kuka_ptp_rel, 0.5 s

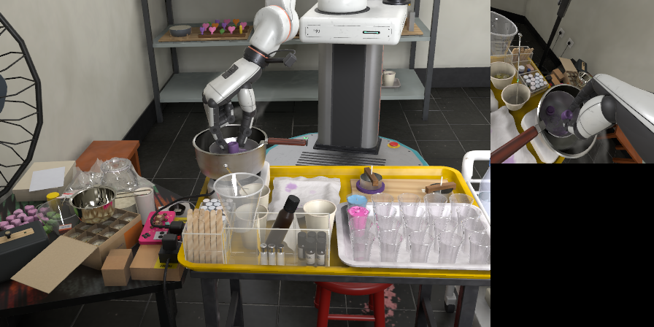R joints 7 46 103 105 -29 -52, 683 -156 140, 0 1 -100, 60 -80 -1, 9, tips 21 45 176, 22 86 178, 10 64 89, -14 61 80, -31 59 72. Torso joints 418. Base. Camera 1780 273 661, -84 -31 -44, -32 95 -5

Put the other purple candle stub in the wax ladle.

PTP_REL {A1 -0.05, A2 1.98, A3 -0.73, A4 -2.61, A5 0.10, A6 2.88}
GRIP(0.0)
